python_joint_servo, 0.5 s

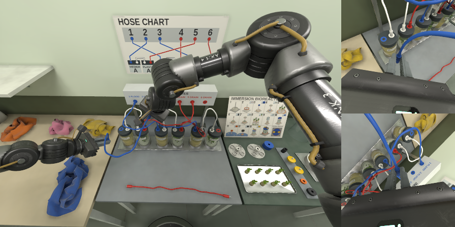R joints 110 -3 -108 102 -56 -15 41, 535 93 367, 45 31 -84, 32 82 48, 12. L joints 71 75 -108 120 -6 -14 64, 494 329 225, 61 -48 -63, -69 -71 -13, 12. Torso joints 885. Base. Head 0 45. Camera 131 0 783, 71 0 -70, 0 -100 0
right.servo_j([1.924, -0.045, -1.880, 1.778, -0.982, -0.265, 0.707])
right.gripper.move(0.012)
left.servo_j([1.237, 1.316, -1.885, 2.090, -0.105, -0.246, 1.119])
left.gripper.move(0.012)
torso.move(0.885)
base.move(0.000, 0.000, 0.000)
head.move(-0.001, 0.782)

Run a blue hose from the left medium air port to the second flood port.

right.servo_j([1.806, 0.056, -1.950, 1.405, -0.636, -0.067, 0.043])
right.gripper.move(0.000)
left.servo_j([1.156, 1.209, -1.864, 1.873, 0.206, -0.111, 1.250])
left.gripper.move(0.000)
base.move(0.000, 0.000, 0.001)
